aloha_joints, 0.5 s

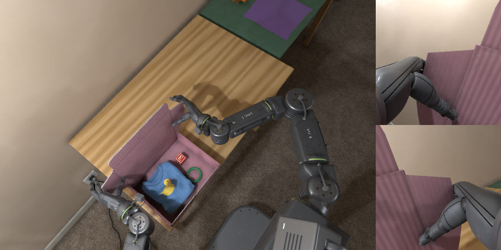R joints 87 54 -90 118 7 -66 147, 627 -171 206, 76 49 -43, 63 -72 29, 81, tips 12 -11 103, 18 89 104, 3 90 105, -11 90 102, -23 85 87. L joints 97 53 -102 116 8 -60 153, 635 166 205, 73 -53 -44, -67 -68 -29, 81, tips 13 11 103, 18 -85 105, 3 -90 105, -11 -90 102, -24 -88 86. Torso joints 563. Base. Camera 275 125 1116, 27 -29 -92, -78 -62 -4
[1.686, 0.933, -1.772, 2.017, 0.138, -1.054, 2.665, 1.00, 0.013, 0.011, 0.103, 0.018, -0.085, 0.105, 0.003, -0.090, 0.105, -0.011, -0.090, 0.102, -0.024, -0.088, 0.086, 1.525, 0.947, -1.577, 2.058, 0.128, -1.152, 2.567, 1.00, 0.012, -0.011, 0.103, 0.018, 0.089, 0.104, 0.003, 0.090, 0.105, -0.011, 0.090, 0.102, -0.023, 0.085, 0.087, 0.563, 0.000, 0.000, 0.000]

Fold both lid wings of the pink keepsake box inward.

[1.682, 0.919, -1.769, 2.013, 0.137, -1.064, 2.667, 1.00, 0.013, 0.011, 0.103, 0.018, -0.089, 0.104, 0.003, -0.090, 0.105, -0.011, -0.090, 0.102, -0.024, -0.088, 0.086, 1.523, 0.933, -1.575, 2.052, 0.127, -1.160, 2.568, 1.00, 0.012, -0.011, 0.103, 0.018, 0.089, 0.104, 0.003, 0.090, 0.105, -0.011, 0.090, 0.102, -0.023, 0.088, 0.085, 0.563, 0.000, 0.000, 0.000]
